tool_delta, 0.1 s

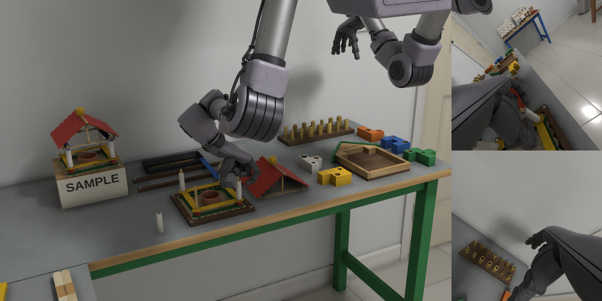R 394 311 1614, 0 100 0, -39 0 92, 96, tips 15 -12 123, 26 105 124, 5 106 125, -16 106 122, -40 102 103. L 10 562 1141, 0 100 0, -92 0 -39, 19, tips 15 -23 109, 23 -69 110, 5 -44 73, -11 -40 65, -27 -38 59. Base. Camera 628, -2 37 93, 100 5 0

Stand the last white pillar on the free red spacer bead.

L500500498500500500499t499499500i500500500m500500500r500500501l500500500 B500500500
